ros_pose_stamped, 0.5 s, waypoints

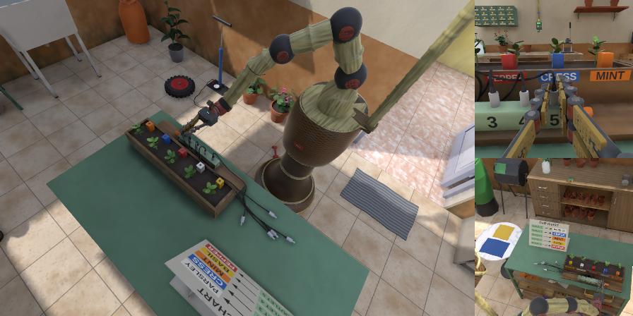R 649 -388 76, 100 10 1, 10 -99 3, 12. Base. Camera 985 222 920, -43 -34 -84, -73 68 9
pose: {position: {x: 0.6495, y: -0.3878, z: 0.0757}, orientation: {x: -0.702, y: -0.044, z: -0.711, w: 0.025}}
gripper: {position: 0.0124}
base: {forward: 0.0000, left: 0.0000, turn_left: 0.000}

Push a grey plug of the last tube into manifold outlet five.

pose: {position: {x: 0.6504, y: -0.3868, z: 0.0731}, orientation: {x: -0.705, y: -0.043, z: -0.707, w: 0.026}}
gripper: {position: 0.0256}
base: {forward: -0.0002, left: 0.0000, turn_left: 0.000}
